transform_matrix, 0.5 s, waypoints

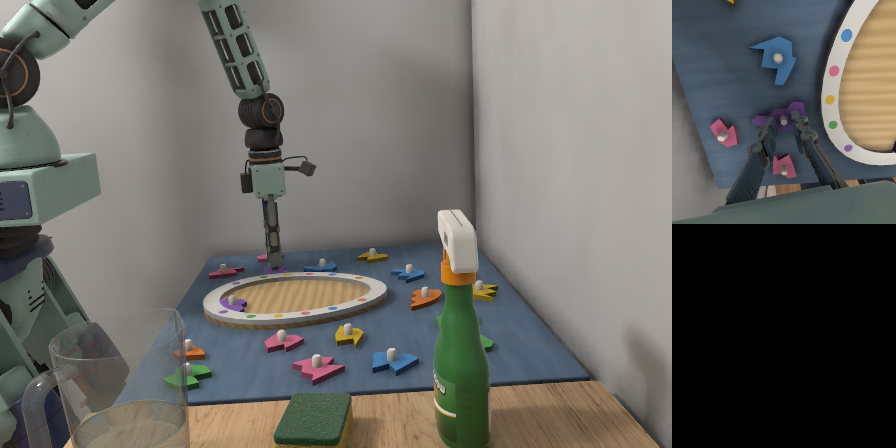R 408 205 40, 0 0 -100, 18 -98 0, 25. Base. Camera 542 -1088 373, -1 98 -21, 100 -1 -6
matrix: 0.984 0.180 0.004 0.408 0.180 -0.984 -0.003 0.205 0.004 0.004 -1.000 0.040; gripper: 0.025
base: 0.000 0.000 0.000

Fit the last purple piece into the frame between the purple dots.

matrix: 0.984 0.179 0.006 0.408 0.179 -0.984 -0.003 0.205 0.006 0.004 -1.000 0.033; gripper: 0.000
